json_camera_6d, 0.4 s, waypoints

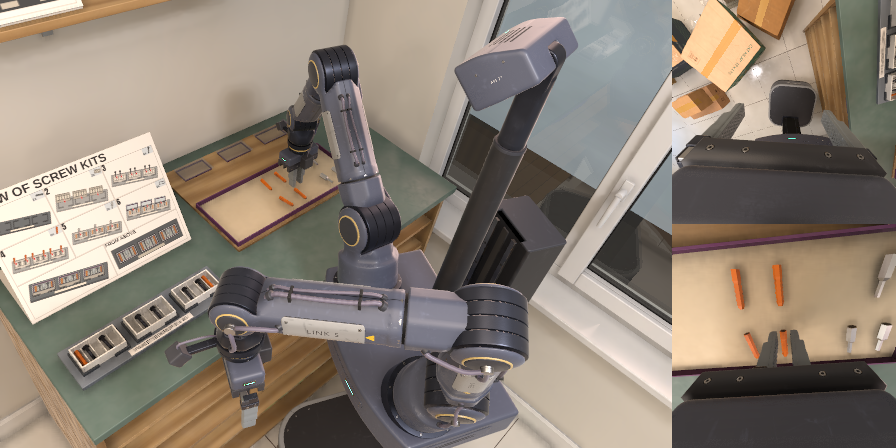R -118 -128 1633, -13 69 71, 70 -45 56, 17. L -153 254 874, -13 69 71, -35 -70 62, 110. Base. Camera 1135, 13 -69 -71
{"right": {"position": [-0.118, -0.128, 1.633], "rotation": [-0.705, -0.568, 0.425, 0.697, -0.445, 0.562], "gripper": 0.017}, "left": {"position": [-0.153, 0.254, 0.874], "rotation": [-0.930, 0.165, -0.329, -0.345, -0.703, 0.622], "gripper": 0.110}, "base": [0.000, 0.000, 0.000]}

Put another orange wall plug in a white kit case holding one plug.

{"right": {"position": [-0.122, -0.112, 1.650], "rotation": [-0.704, -0.569, 0.425, 0.698, -0.445, 0.561], "gripper": 0.017}, "left": {"position": [-0.153, 0.254, 0.874], "rotation": [-0.930, 0.164, -0.330, -0.345, -0.703, 0.622], "gripper": 0.110}, "base": [0.000, 0.000, 0.001]}
